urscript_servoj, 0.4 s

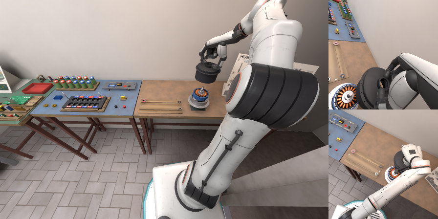R joints 35 10 76 6 92 -93, 587 -209 1096, 1 0 -100, 89 46 1, 21, tips 24 38 155, 24 96 156, 9 64 89, -15 60 80, -31 59 72. Torso joints 352. Base. Head -9 49. Camera 19 144 1416, 65 -10 -75, -15 -99 0
servoj([0.6105, 0.1699, 1.3187, 0.1091, 1.6081, -1.6170])
rq_move(217)
set_thumb([0.024, 0.038, 0.155])
set_index([0.024, 0.096, 0.156])
set_middle([0.009, 0.064, 0.089])
set_ring([-0.015, 0.060, 0.080])
set_little([-0.031, 0.059, 0.072])
set_torso([0.352])
set_base([0.000, 0.000, 0.0000])
set_head([-0.1512, 0.8514])

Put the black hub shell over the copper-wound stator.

servoj([0.6247, 0.0191, 1.4486, 0.0821, 1.6888, -1.6817])
rq_move(245)
set_thumb([0.026, 0.060, 0.146])
set_index([0.028, 0.075, 0.147])
set_ring([-0.015, 0.061, 0.079])
set_base([0.000, 0.000, -0.0002])
